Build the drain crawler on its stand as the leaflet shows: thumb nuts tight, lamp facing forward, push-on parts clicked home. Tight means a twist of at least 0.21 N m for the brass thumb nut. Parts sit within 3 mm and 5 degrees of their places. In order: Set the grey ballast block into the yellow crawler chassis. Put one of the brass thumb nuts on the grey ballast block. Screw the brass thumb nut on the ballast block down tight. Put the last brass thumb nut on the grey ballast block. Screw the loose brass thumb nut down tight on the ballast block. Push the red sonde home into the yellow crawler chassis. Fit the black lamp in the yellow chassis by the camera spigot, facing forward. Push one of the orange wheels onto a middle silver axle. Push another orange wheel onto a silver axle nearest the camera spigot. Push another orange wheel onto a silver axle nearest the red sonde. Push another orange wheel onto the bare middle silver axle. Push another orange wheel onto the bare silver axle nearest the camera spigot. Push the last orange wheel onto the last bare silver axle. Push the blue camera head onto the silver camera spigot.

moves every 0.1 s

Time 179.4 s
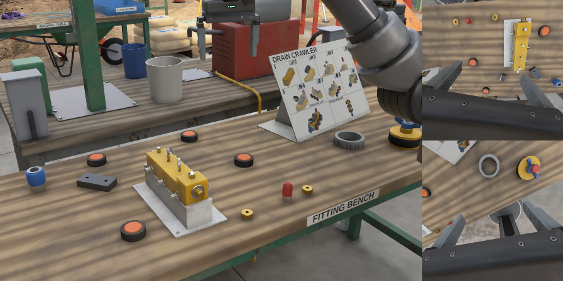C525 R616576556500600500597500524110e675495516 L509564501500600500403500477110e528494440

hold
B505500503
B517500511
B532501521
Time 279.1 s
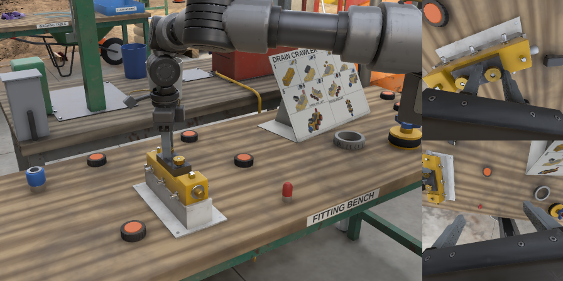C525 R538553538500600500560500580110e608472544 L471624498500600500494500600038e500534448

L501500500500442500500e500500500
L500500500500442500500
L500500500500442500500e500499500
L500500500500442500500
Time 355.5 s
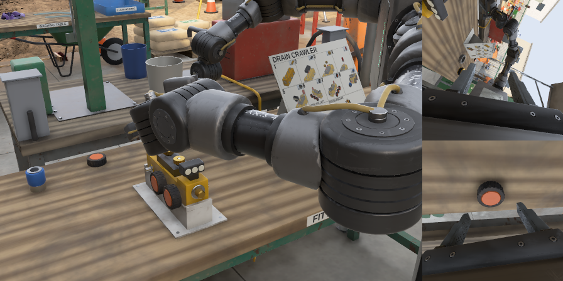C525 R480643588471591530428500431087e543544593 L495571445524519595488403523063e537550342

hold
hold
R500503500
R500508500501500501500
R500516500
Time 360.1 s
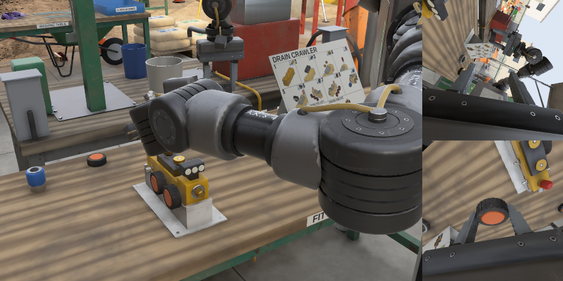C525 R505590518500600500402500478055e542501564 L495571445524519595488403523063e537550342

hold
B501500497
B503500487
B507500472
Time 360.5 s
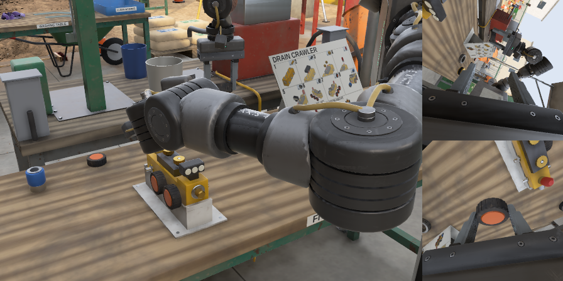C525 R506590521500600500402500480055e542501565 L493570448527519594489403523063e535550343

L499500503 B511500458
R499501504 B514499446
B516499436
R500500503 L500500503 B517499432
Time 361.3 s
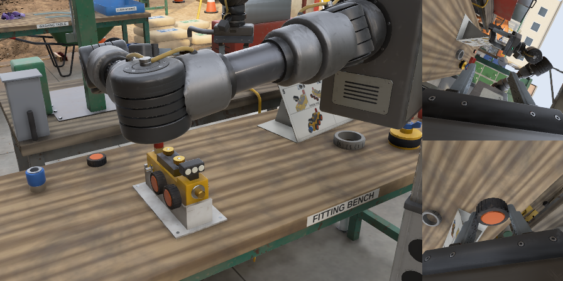C525 R517590569500600500402500519055e568501595 L479571507560519577498403526063e479550391

B513499448
B510499461
L501499497500500500500 B507499474
R500499497 L500499496 B503500488
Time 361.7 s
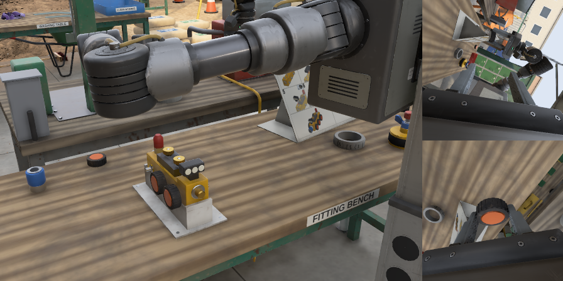C525 R524590582500600499404500529055e579501603 L479571524569520570501403526063e465550412

R499499497 L499500496
hold
hold
hold
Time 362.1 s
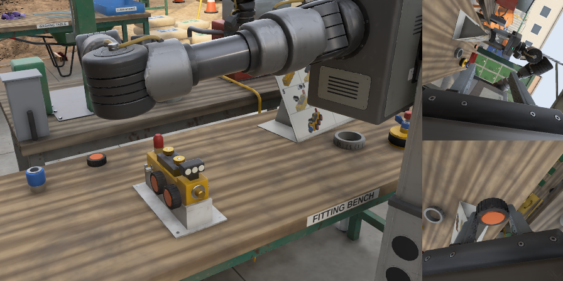C525 R524590581500600500404500529055e579501603 L479571523569519570501403526063e464550413

hold
L496504502500499503500
L490509504501497506525
L481517508502494512500
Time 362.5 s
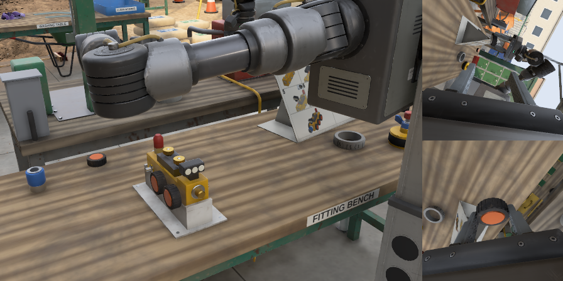C525 R524590581500600500404500529055e579501603 L476573524566523572506403525071e464550413

L473525513502492517500
L463534518501490524500
L456541521500488529500
L450545522499487532500
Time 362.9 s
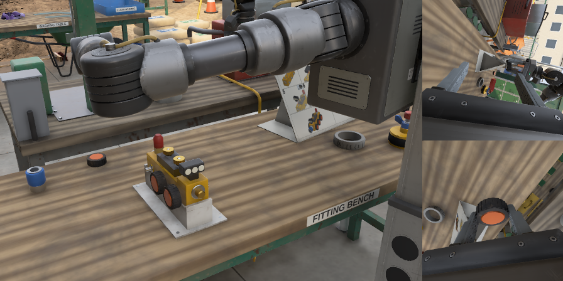C525 R524590581500600500404500529055e579501603 L461587531544541580534410527088e462551417

L447546522498486533500
L444548522495486534500
L441550522492486535500
L441548521489487534500
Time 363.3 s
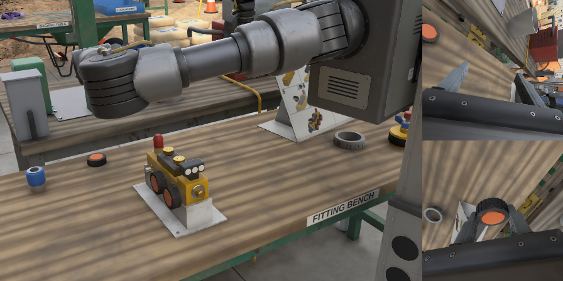C525 R524590581500600500404500529055e579501603 L438607540505559581565436542088e459555425

L444546520486488532500e491510537
L449545517484488530500
L453544514483489528500
L462544510484491524500
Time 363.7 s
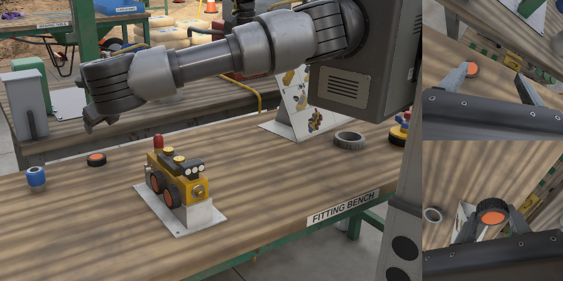C525 R524590581500600500404500529055e579501603 L420623546473569567575472560088e456560441

L471543508486492520500
L482539505489494514500
L490532503493496510500
L495522500496498505500
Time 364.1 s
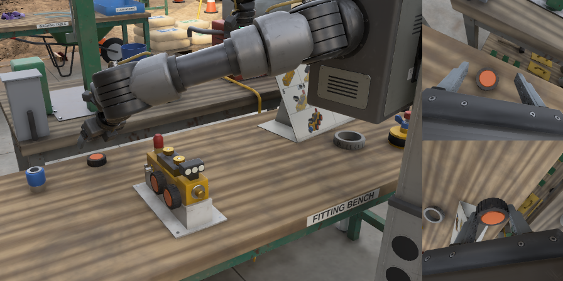C525 R524590582500600500404500529055e579501603 L411640548452571552573499568088e457567453

L499514500
L500506500
hold
hold
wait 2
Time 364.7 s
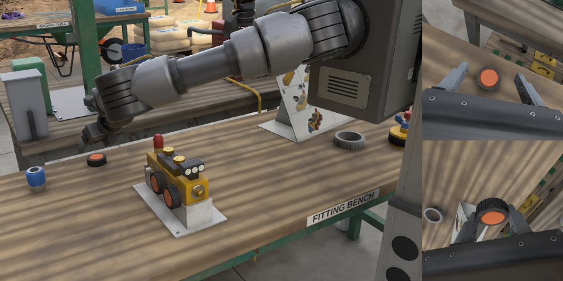C525 R524590581500600500404500529055e579501603 L410642548452571551573500569088e457569455

hold
L501499500
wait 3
L500503500
L499508499
L499515499500499501500
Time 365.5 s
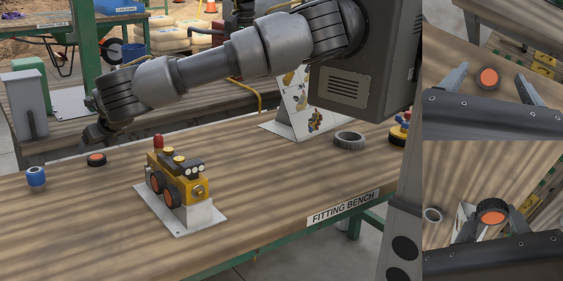C525 R524590581500600500404500529055e579501603 L411643548452571551573500569088e457570455

L499520499
L500523500
L500521500
L500515500
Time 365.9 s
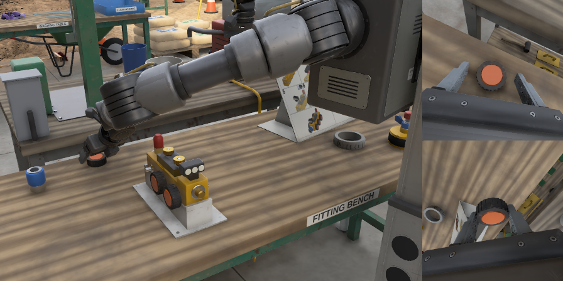C525 R524590581500600500404500529055e579501603 L410652548451571551572500569088e459575457

L500509499
hold
hold
hold
L500500500500500500460
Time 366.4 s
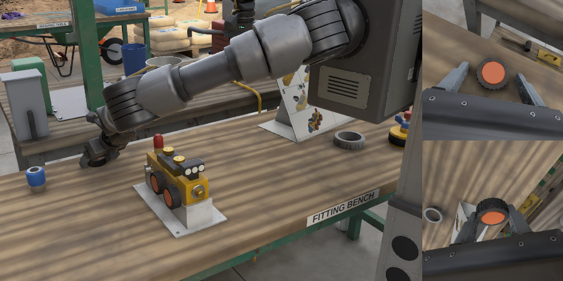C525 R524590581500600500404500529055e579501603 L410654548451571551572500569088e460576458

L500500500500500500460
L500499500500500500460
L501499500500500500460
L500499500501500500460
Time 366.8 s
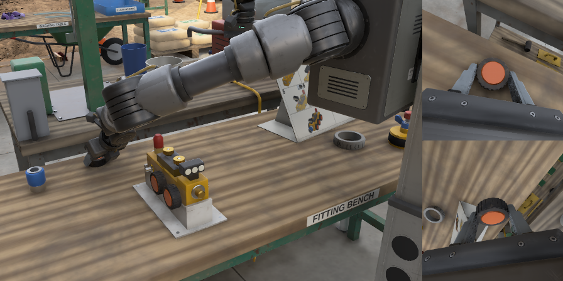C525 R524590581500600500404500529055e579501603 L410654548451571551572500569059e460576458

L500500500500500500460
L500500500500500500490
L500500500500500500490
L500498500500500500490
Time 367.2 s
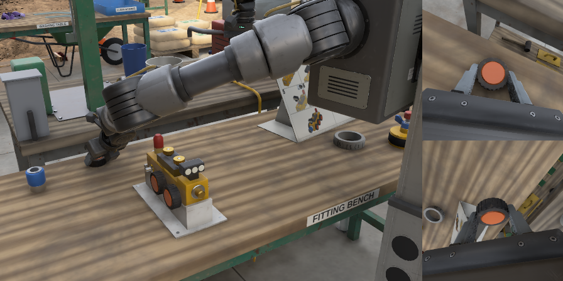C525 R524590581500600500404500529055e579501603 L410654548451570551572500569054e460576457

L500495500
L501487499501501499500
L502478498502501496500
L503472493505502491500
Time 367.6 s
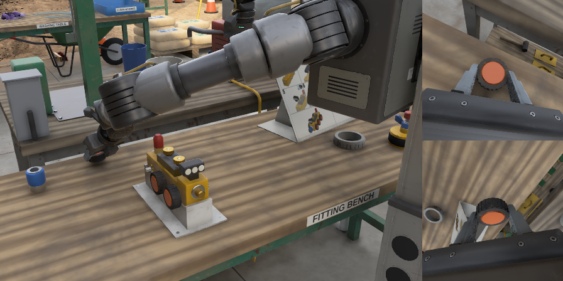C525 R524590582500600500404500529055e579501603 L410650547452571552573498569054e459573455

L505470487507502486500e494478476
L507473476510503479500
L511478466512503471500
L514485457513503466500
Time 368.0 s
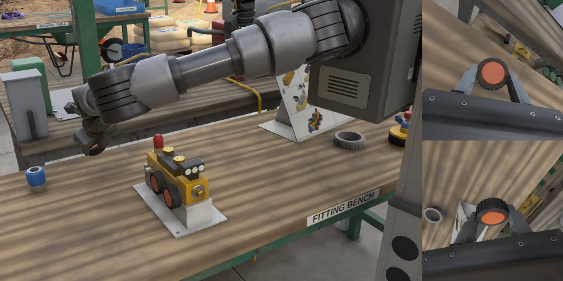C525 R524590582500600500404500529055e579501603 L414638537479573565569464563054e457565443

L516492452512501465500
L518497450511499465500
L520500451509497466500
L522501454508496467500
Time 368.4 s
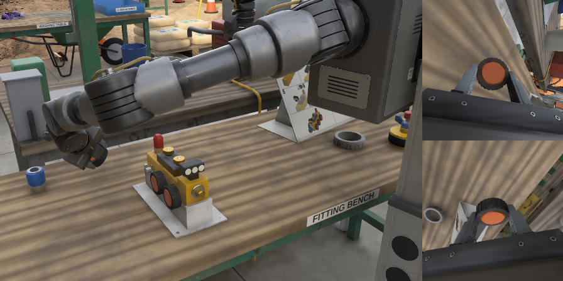C525 R524590581500600500404500529055e579501603 L421637518510565575541428556054e460564429

L524501457507495469500
L526501462506494472500
L527501465506493474500
L529501471506493476500
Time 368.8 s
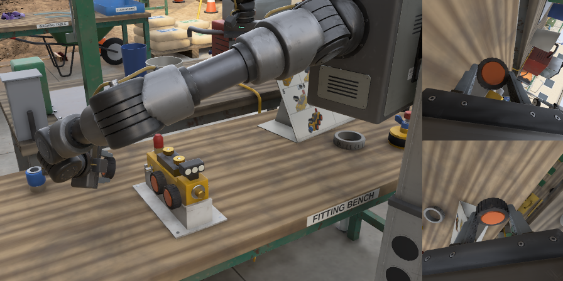C525 R524590581500600500404500529055e579501603 L432638503526551582505414551054e464566419

L528501476505493479500
L527501483504494482500
L525501488504495485500
L523501495504497489500
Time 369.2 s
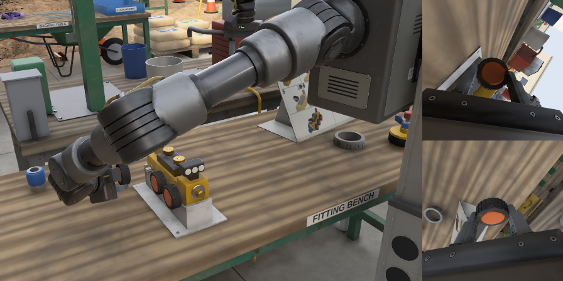C525 R524590581500600500404500529055e579501603 L443638496530539587480413545054e470567409

L520500501503498493500
L518500505501498496500
L516500507
L514500506
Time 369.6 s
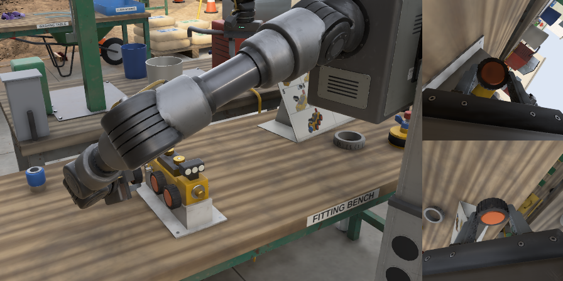C525 R524590581500600500404500529055e579501603 L449638498530536588475414544054e472568406

L509499505501500500500
L505500503
hold
hold
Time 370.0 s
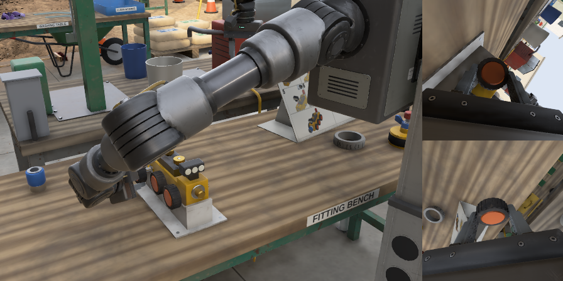C525 R524590581500600500404500529055e579501603 L451638499530535589475413543054e473568406

hold
L502499501
L503499502500501499500
L504499502
L505499503
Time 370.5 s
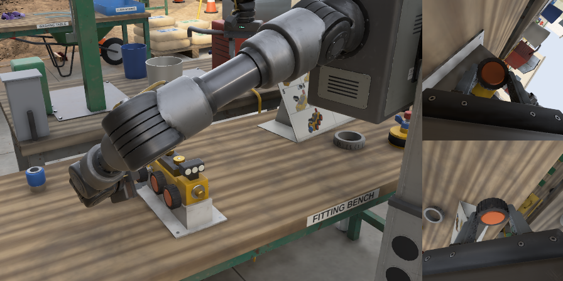C525 R524590581500600500404500529055e579501603 L452638500531535588475413543054e473568406

L506500503500501500500
L506499503
L506499503
L506499503
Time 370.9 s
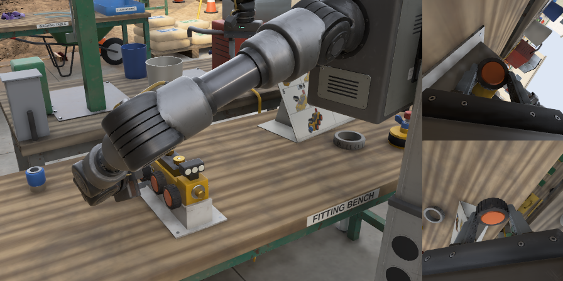C525 R524590581500600500404500529055e579501603 L454638501532535588475414543054e473568406

L505499503
L505499503
L505499503
L507499504
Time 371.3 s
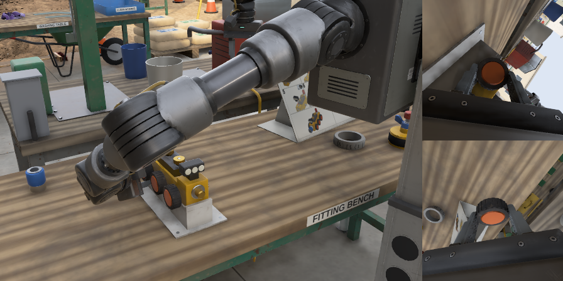C525 R524590581500600500404500529055e579501603 L456638502531535588475413544054e473568405

L509499505
L511499506
L513499507
L515499508
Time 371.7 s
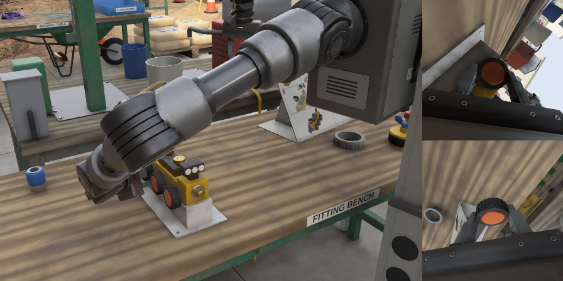C525 R523590581500600500404500529055e579501603 L456638502530536588475413543054e473567405

L517499509
L519499511
L521499512
L503497502500500500500 B500500500
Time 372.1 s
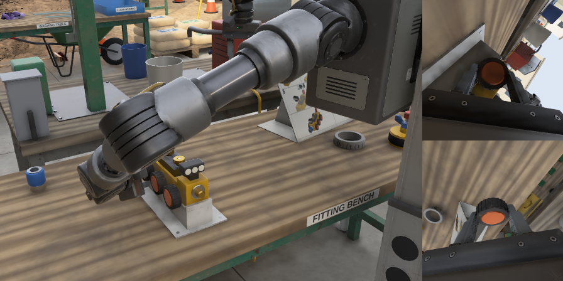C525 R523590581501600500404501529055e579501603 L456638502529536589475413543054e473567404

hold
hold
hold
hold
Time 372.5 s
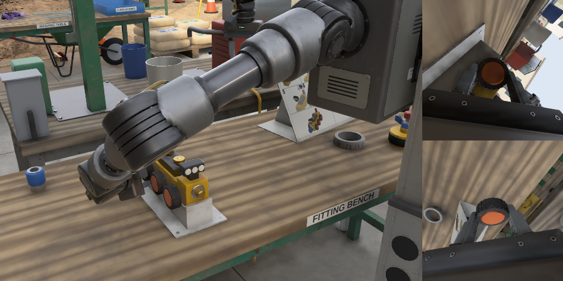C525 R524590581500600500404500529055e579501603 L456638502529536589475413543054e473568405

L503497502
R502500501 L502497501
L500497500
R502499500 L498497500
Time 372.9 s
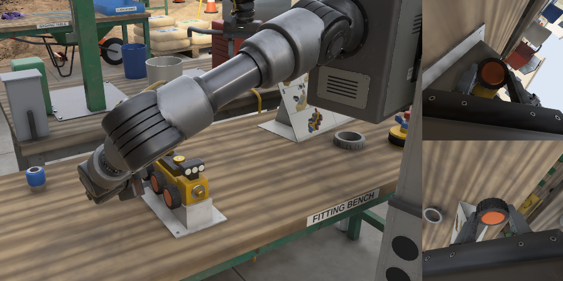C525 R524590581500600500404500529055e579501603 L456638502529536589475413543054e473568405

L498497499
hold
hold
L500500500500500500500
hold
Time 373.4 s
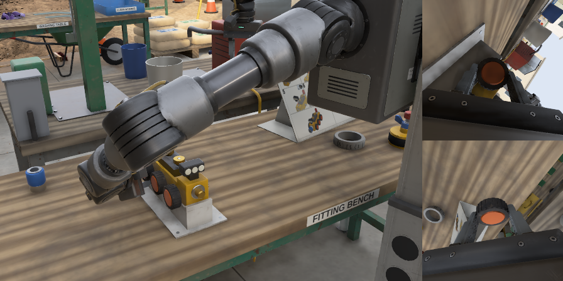C525 R524590581500600500404500529055e579501603 L456638502529536589475413543054e473568405

hold
hold
L500500500500500500510
L500500500500500500509
hold
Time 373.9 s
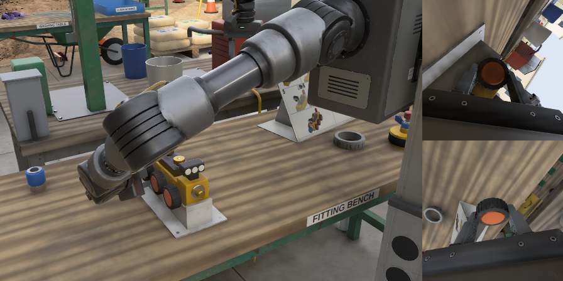C525 R524590581500600500404500529055e579501603 L456638502529536589475413543061e473568405

hold
R500500500
R500502497 L497498498
R498505491499500500500 L492497495
R496510483498502501500 L486496492499500501500
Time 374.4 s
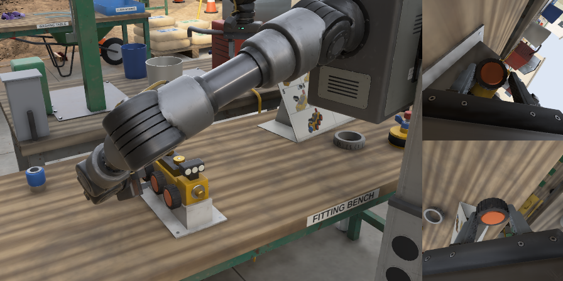C525 R524591580500600499404500529055e578502603 L454638501529536589475413543063e473568405

R493514475497504503500 L483497490498501500500
R490520465494507507500 L482494491497503500500
R487524457490509510500 L483491492495504500500
R486527454488512513500 L486485496492506501500
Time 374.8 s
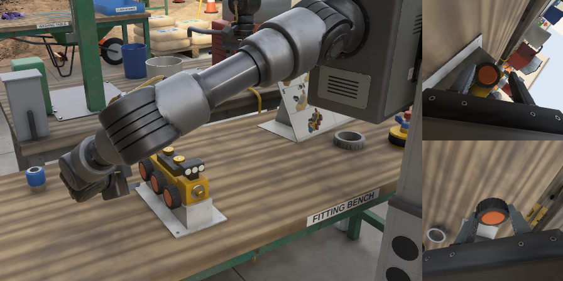C525 R520599566492599492407495537055e575510604 L447636497532539586477415548063e471565406

R485527453486514516500 L491480500488508501500
R484529451484516518500e498544513 L496473505484510502500
R483531450483516518500e496551509 L501469508481510504500
R483534446482516518500e494562504 L504465511479511506500
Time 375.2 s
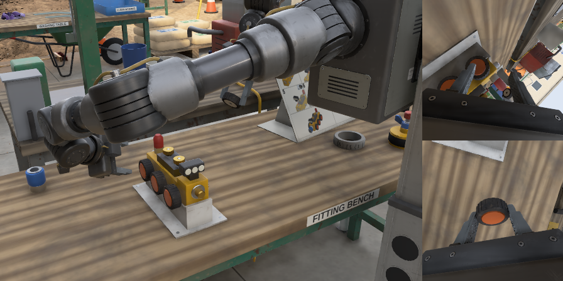C525 R514609549470593478418486555055e573528609 L445627498539553575484424563063e466559412

R482536443480515518500e496574501 L507464512478511507500
R482535445480514518500e499579494 L509462514478511508500
R483533450481513517500 L510461516478510509500e483473539
R487529458484510514500 L512462516479507510500e485469537
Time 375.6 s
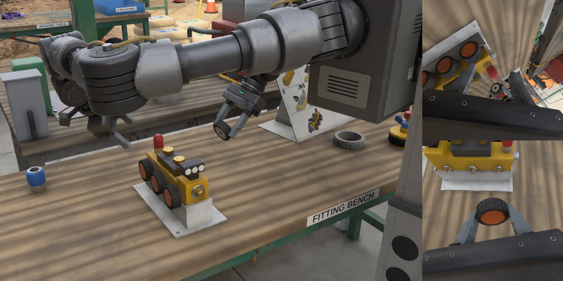C525 R506625525442572463436487576055e572558607 L448611504541578546502448585063e459550425

R489525463486508512500 L514462515481504512500e488462531
R488521467487506511500 L518463513481502513500e493451532
R486519468487505510500 L523461513480500515500e496439534
R484518470488505509500 L528459512480497516500e502431539
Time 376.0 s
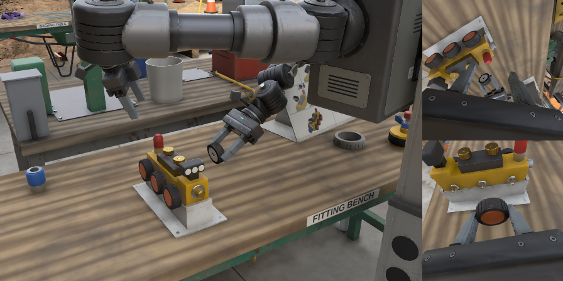C525 R501634511429555457445494584055e576582599 L455596509527594521512475596063e455532438

R483514473490504508500 L532460513482493517500e508432540
R482509478492503507500 L534464512485490515500e512440540
R482506482495502505500 L533471512489488512500e515447536
R483503486497501503500 L528477511493489509500e517455529
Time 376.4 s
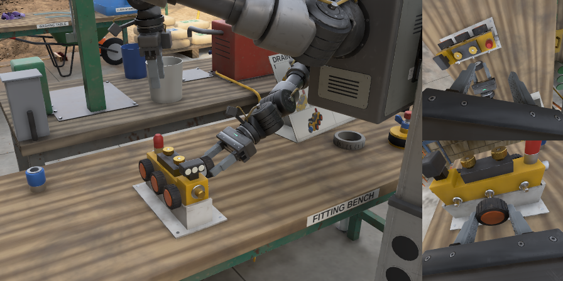C525 R494638501422543455450500586055e577594589 L468582515505600502502498600063e460507453

R488501492 L520483510497492506500e515465517
R493500496 L513488507500494503500e512477509
L506494504e506488503
R499500499
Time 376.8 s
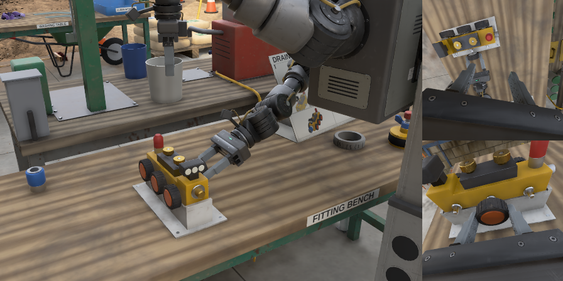C525 R490639499421542455450500587055e575595586 L474577517499600500494500600063e465496458

hold
hold
hold
L501499501
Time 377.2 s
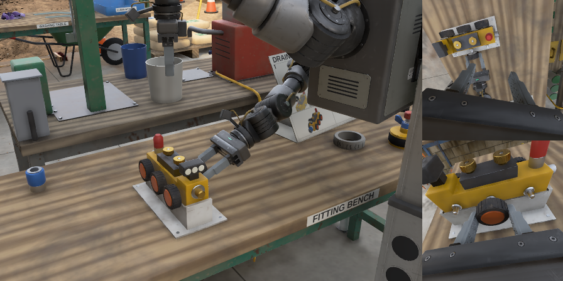C525 R490639499422542455450500587055e575595586 L474577518500600500493500600063e464496458

hold
R501499501 L501499501
hold
hold
hold
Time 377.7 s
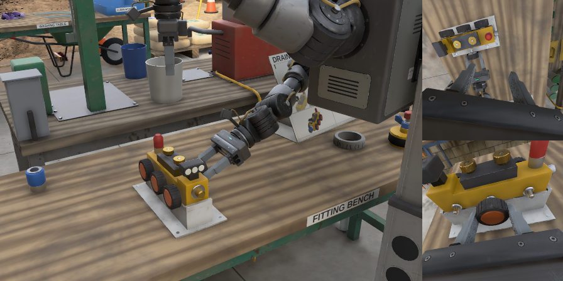C525 R490638499422542455450500587055e575595586 L474576518500600500493500600063e465496458

R500500499
R498500499
R496500498
R496500498
